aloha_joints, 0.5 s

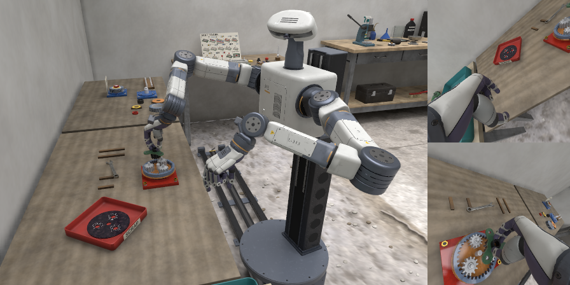R joints 104 22 -111 93 -107 97 -53, 591 -137 124, -1 0 -100, 53 -85 0, 16, tips 14 32 124, 23 62 126, 6 62 125, -10 43 56, -22 42 51. L joints 63 71 -54 126 65 -75 42, 495 276 162, 0 0 -100, -99 17 0, 32, tips 15 -14 124, 15 -79 126, 6 -43 74, -9 -40 66, -21 -39 60. Torso joints 611. Base. Camera 835 1022 705, -36 -83 -44, -92 40 -1
[1.104, 1.245, -0.950, 2.197, 1.128, -1.312, 0.740, 0.33, 0.015, -0.014, 0.124, 0.015, -0.079, 0.126, 0.006, -0.043, 0.074, -0.009, -0.040, 0.066, -0.021, -0.039, 0.060, 1.816, 0.378, -1.935, 1.622, -1.863, 1.687, -0.917, 0.16, 0.014, 0.032, 0.124, 0.023, 0.062, 0.126, 0.006, 0.062, 0.125, -0.010, 0.043, 0.056, -0.022, 0.042, 0.051, 0.611, 0.000, 0.000, 0.000]

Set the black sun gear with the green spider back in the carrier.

[1.103, 1.248, -0.949, 2.198, 1.129, -1.309, 0.739, 0.33, 0.015, -0.014, 0.125, 0.015, -0.079, 0.126, 0.006, -0.043, 0.074, -0.010, -0.040, 0.066, -0.021, -0.039, 0.060, 1.789, 0.312, -1.934, 1.586, -1.860, 1.689, -0.880, 0.01, 0.017, 0.057, 0.114, 0.021, 0.048, 0.120, 0.005, 0.051, 0.120, -0.010, 0.043, 0.056, -0.021, 0.041, 0.051, 0.611, 0.000, 0.000, 0.000]
